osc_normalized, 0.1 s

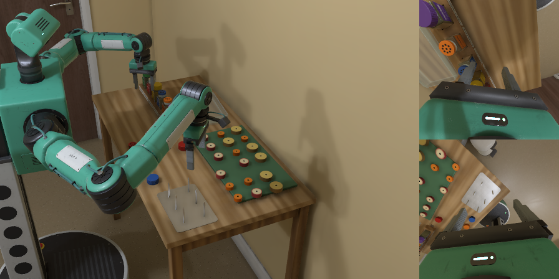R 502 -401 285, 0 0 -100, -56 -83 0, 110. L 487 349 151, 0 1 -100, -88 47 0, 63. Base. Camera 151 -1577 1154, 26 79 -55, 95 -31 1

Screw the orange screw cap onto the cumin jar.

[0.000, 0.000, 0.000, 0.000, 0.000, 0.000, -1.00, -0.039, -0.171, -0.001, -0.003, -0.013, 0.121, -0.14, 0.000, 0.000, 0.000]
